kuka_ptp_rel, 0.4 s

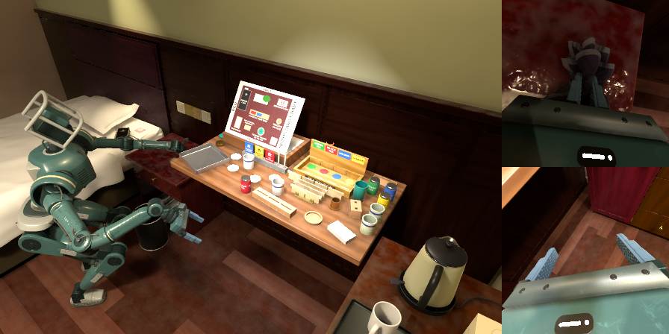R joints 63 58 -40 78 -128 65 20, 647 -486 249, 76 -14 -64, -18 -98 0, 110. L joints 56 36 -53 54 -151 64 58, 663 441 7, 46 38 -80, 64 -77 0, 14. Torso joints 132. Base. Camera 647 -1463 1239, 18 80 -57, 98 -22 0

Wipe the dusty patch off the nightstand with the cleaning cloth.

R: PTP_REL {A1 -0.03, A2 0.09, A3 0.04, A4 0.09, A5 0.07, A6 -0.01, A7 0.02}
L: PTP_REL {A1 -2.45, A2 3.30, A3 -2.48, A4 11.25, A5 -0.71, A6 4.87, A7 7.08}
L: GRIP(7.4)
